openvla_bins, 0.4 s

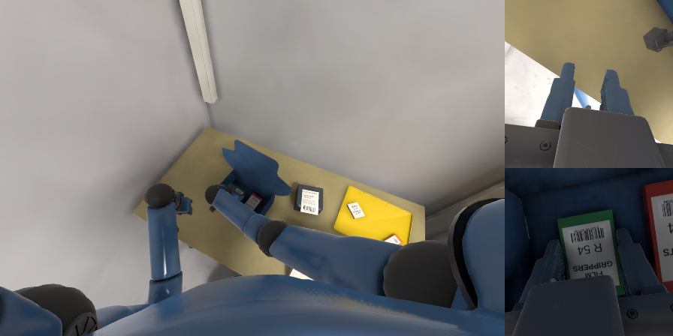R -79 129 969, 31 11 94, 81 48 -32, 55. L -264 169 758, 0 40 92, 100 -1 1, 30. Base. Head -6 56. Camera 1759, 0 -56 -83

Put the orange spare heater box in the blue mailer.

128 128 128 128 128 128 181 128 128 128 128 128 128 81 128 128 128 128 128
